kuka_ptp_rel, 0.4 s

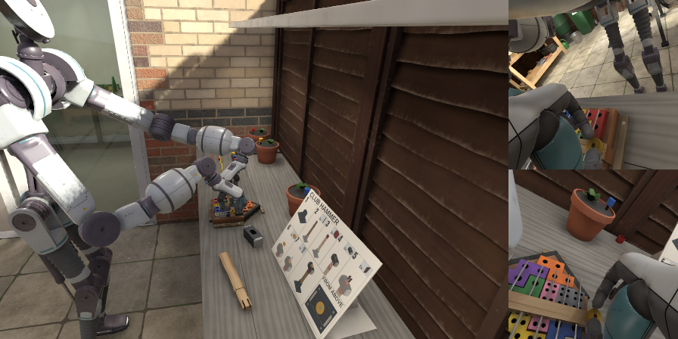R joints 34 15 -35 94 -2 -82 52, 713 -87 828, 1 0 -100, 96 -29 1, 8, tips 24 38 134, 27 76 136, 9 56 79. L joints 63 12 -51 46 78 -103 -118, 715 84 828, 0 0 -100, 80 60 0, 8, tips 25 -38 133, 26 -76 135, 9 -56 79. Torso joints 561. Base. Camera 570 -1225 1571, 19 89 -42, 98 -20 2

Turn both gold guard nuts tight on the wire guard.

R: PTP_REL {A1 0.03, A2 -2.14, A3 0.72, A4 -1.03, A5 -3.53, A6 -3.38, A7 4.35}
R: GRIP(0.0)
R: SET_thumb({thumb_x 0.3, thumb_y 0.3, thumb_z -1.4})
L: PTP_REL {A1 0.03, A2 -0.03, A3 -0.01, A4 -0.06, A5 -0.01, A6 0.00, A7 -0.01}
L: GRIP(8.9)
L: SET_thumb({thumb_x 0.1, thumb_y 16.9, thumb_z 8.1})
L: SET_index({index_x -3.0, index_y -16.1, index_z 8.4})
